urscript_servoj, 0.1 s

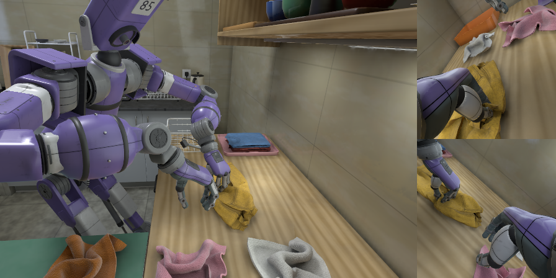R joints 103 70 -89 129 61 -51 32, 443 -174 132, 0 0 -100, 82 57 0, 34, tips 15 22 125, 21 71 126, 4 72 125, -13 72 122. L joints 88 44 -91 120 32 -58 56, 442 44 30, 0 0 -100, -83 55 0, 0, tips 12 -36 125, 17 -50 125, 4 -50 125, -12 -47 122. Torso joints 428. Base. Camera 621 -663 528, -27 88 -38, 95 30 4
servoj([1.8015, 1.2259, -1.5497, 2.2496, 1.0659, -0.8982, 0.5547]) # right
rq_move(163) # right
set_thumb([0.015, 0.022, 0.125]) # right
set_index([0.021, 0.071, 0.126]) # right
set_middle([0.004, 0.072, 0.125]) # right
set_ring([-0.013, 0.072, 0.122]) # right
servoj([1.5369, 0.7643, -1.5918, 2.1007, 0.5559, -1.0209, 0.9706]) # left
rq_move(255) # left
set_thumb([0.012, -0.036, 0.125]) # left
set_index([0.017, -0.050, 0.125]) # left
set_middle([0.004, -0.050, 0.125]) # left
set_ring([-0.012, -0.047, 0.122]) # left
set_torso([0.428])
set_base([0.000, 0.000, 0.0000])

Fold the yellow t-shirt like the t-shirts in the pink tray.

rq_move(164) # right
set_index([0.022, 0.071, 0.125]) # right
servoj([1.5314, 0.7646, -1.5931, 2.1043, 0.5484, -1.0219, 0.9729]) # left
set_thumb([0.018, -0.060, 0.115]) # left
set_index([0.019, -0.036, 0.119]) # left
set_middle([0.004, -0.044, 0.122]) # left
set_base([0.000, 0.000, 0.0003])
